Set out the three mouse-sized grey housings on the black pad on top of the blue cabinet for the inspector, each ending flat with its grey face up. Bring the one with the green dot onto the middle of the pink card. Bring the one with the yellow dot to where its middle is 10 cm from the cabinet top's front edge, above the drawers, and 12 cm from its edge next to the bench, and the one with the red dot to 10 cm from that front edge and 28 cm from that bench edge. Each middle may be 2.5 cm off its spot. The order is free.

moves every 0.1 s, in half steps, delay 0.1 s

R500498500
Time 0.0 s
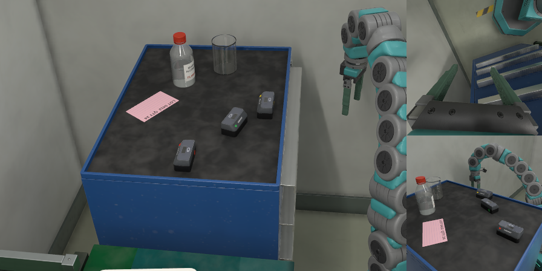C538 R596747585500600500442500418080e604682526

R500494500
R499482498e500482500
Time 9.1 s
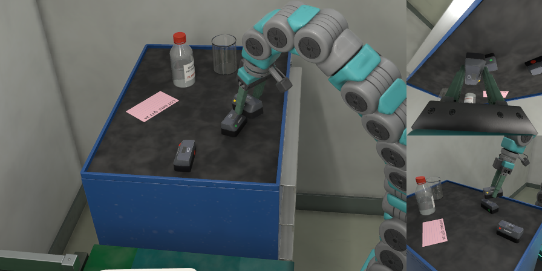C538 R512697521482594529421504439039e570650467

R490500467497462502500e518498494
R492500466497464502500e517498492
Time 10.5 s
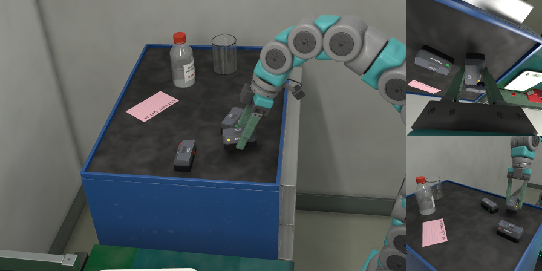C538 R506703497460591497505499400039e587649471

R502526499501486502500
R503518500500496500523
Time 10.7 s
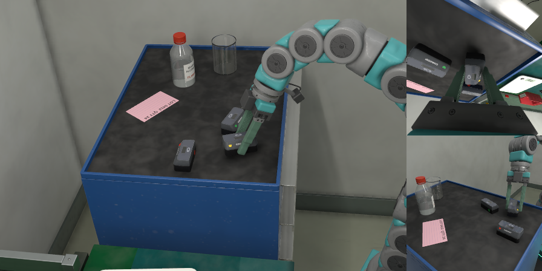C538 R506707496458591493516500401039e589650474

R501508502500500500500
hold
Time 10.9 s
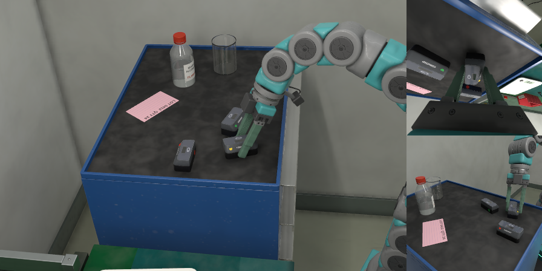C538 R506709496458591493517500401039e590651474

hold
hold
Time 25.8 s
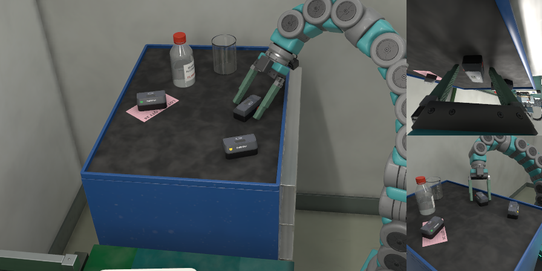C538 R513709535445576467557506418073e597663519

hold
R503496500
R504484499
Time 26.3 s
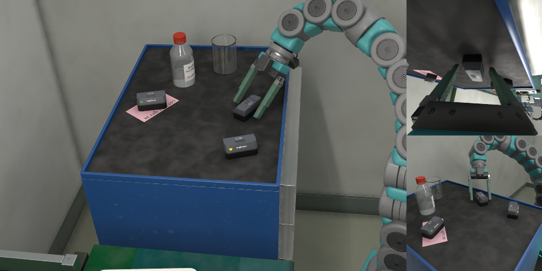C538 R513707535445576467557505418073e597663519

R524432499509500508500
R536434498508498511500
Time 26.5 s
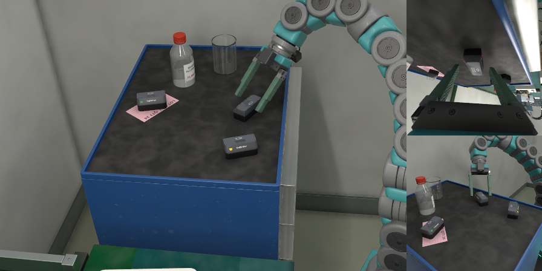C538 R515701535444576468556508418073e597661517

R544446502508498511500
R541468501507500510500
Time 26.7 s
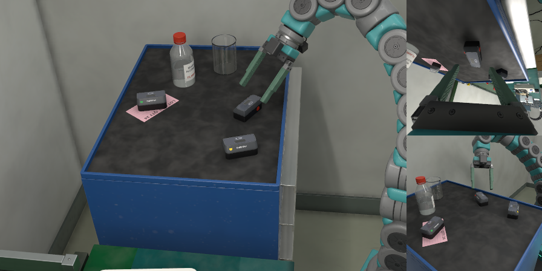C538 R519694535441575471556513418073e601659515

R534488499505500506500
R520498500
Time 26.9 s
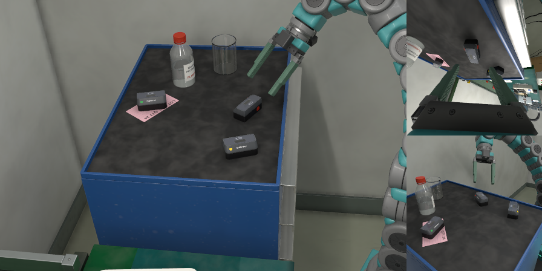C538 R524690535438574473556518419073e606659513

hold
hold
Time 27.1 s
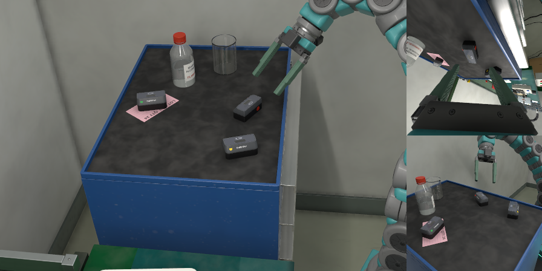C538 R526690535437573474556519419073e609659513

hold
hold
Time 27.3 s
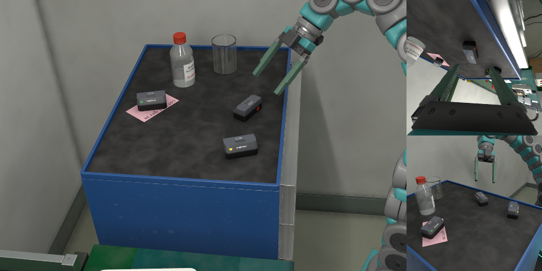C538 R526690535437573474556519419073e609659513

R502500499
hold
hold
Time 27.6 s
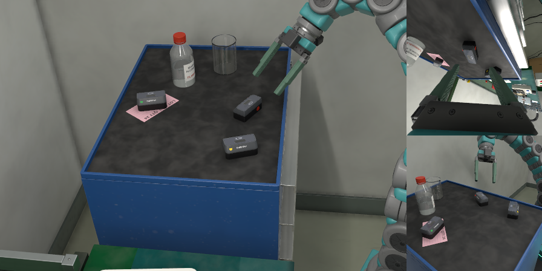C538 R526690535437573474556519419073e609659513

hold
hold
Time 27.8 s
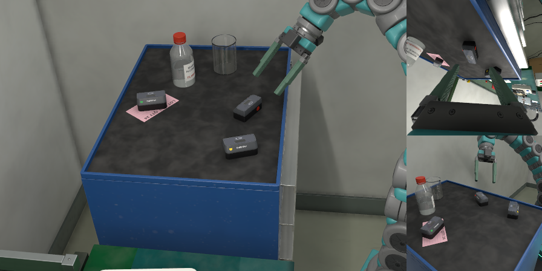C538 R526690535437573474556519419073e609659513

hold
hold
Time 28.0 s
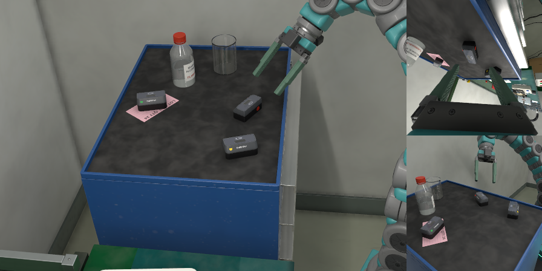C538 R526690535437573474556519419073e609659513

hold
hold
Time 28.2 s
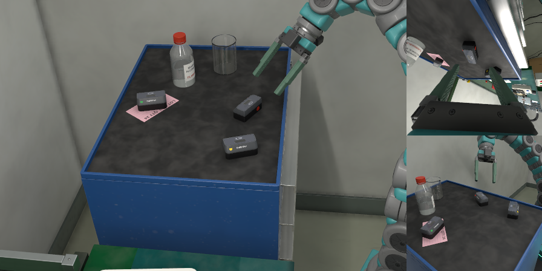C538 R526690535437573474556519419073e609659513

done
